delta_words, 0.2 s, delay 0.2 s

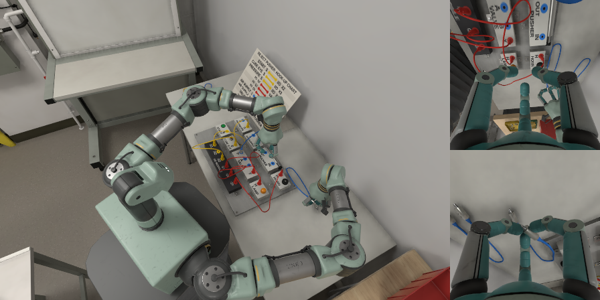R 388 996 422, 0 100 1, -81 0 59, 11, tips 0 -12 131, 16 7 131, -9 6 131. L 184 833 577, 7 100 -6, 63 0 78, 28, tips 0 22 146, 19 -11 146, -19 -11 146. Base. Camera 1044, 0 82 57, 100 0 0

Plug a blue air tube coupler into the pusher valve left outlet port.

R right 8 up 40 away 24 tipaway 7 ccw 5 tipleft 1 close 11t500501499i493495495m502502500 L right 47 up 5 near 8 tipnear 6 cw 29 tipright 21 open 1t500500500i500500500m500500500 B500500500
